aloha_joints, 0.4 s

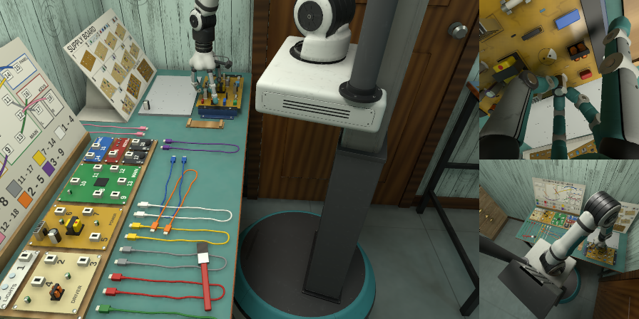R joints 24 39 119 3 21 -54, 464 -172 843, 1 2 -100, 89 45 2, 16, tips 0 -16 146, 95 -31 143, 9 13 146, -9 13 146, -89 -29 145. Torso joints 742. Base. Camera -31 914 1461, 24 -74 -62, -95 -32 1
[0.415, 0.684, 2.085, 0.061, 0.366, -0.941, 0.10, 0.000, -0.016, 0.146, 0.095, -0.031, 0.143, 0.009, 0.013, 0.146, -0.009, 0.013, 0.146, -0.089, -0.029, 0.145, 0.742, 0.000, 0.000, 0.000]

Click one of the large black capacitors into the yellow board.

[0.415, 0.709, 2.076, 0.063, 0.351, -0.943, 0.00, 0.000, 0.004, 0.133, 0.100, -0.032, 0.140, -0.003, -0.004, 0.133, 0.002, -0.004, 0.134, -0.089, -0.029, 0.145, 0.741, 0.000, 0.000, 0.000]
